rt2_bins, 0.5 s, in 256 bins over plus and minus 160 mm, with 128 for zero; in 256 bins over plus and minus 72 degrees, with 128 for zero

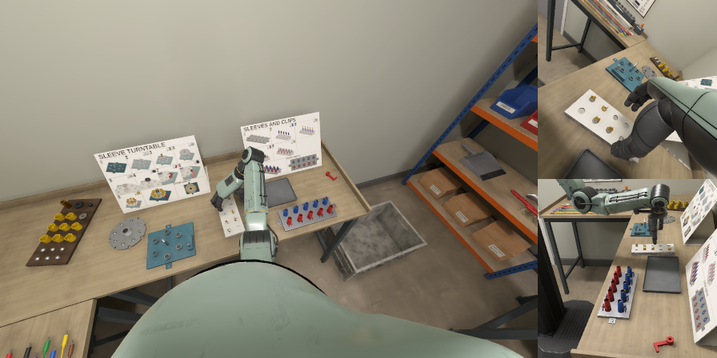R 611 0 94, 2 3 -100, -13 99 2, 81, tips 19 8 149, 31 108 150, 8 108 150, -13 48 80. Base. Head -17 52. Camera 102 -22 884, 59 -18 -79, -29 -96 0

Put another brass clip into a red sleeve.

0 110 125 124 128 128 122 158 128 139 128 128 114 128 128 114 128 128 128 128 128 128 128 128 128
